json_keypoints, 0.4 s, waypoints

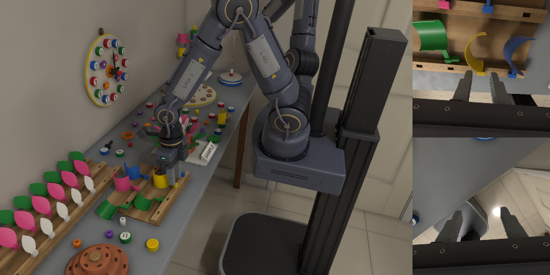R 262 -459 122, 1 0 -100, -53 -85 0, 63. L 352 350 59, -7 0 -100, -4 -100 0, 29. Base. Camera 52 1056 680, 24 -81 -53, -95 -31 4
{"right": {"points": [261.7, -459.2, 241.7, 284.2, -424.1, 121.8, 240.7, -494.3, 121.5]}, "left": {"points": [359.6, 349.9, 178.5, 350.6, 325.7, 58.8, 352.6, 374.4, 58.7]}, "base": [0.0, 0.0, 0.000]}

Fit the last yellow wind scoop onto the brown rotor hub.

{"right": {"points": [262.0, -459.1, 241.7, 284.5, -423.9, 121.8, 241.1, -494.1, 121.5]}, "left": {"points": [357.8, 350.5, 155.6, 349.3, 325.8, 35.9, 351.3, 374.6, 35.7]}, "base": [-0.1, 0.1, 0.000]}
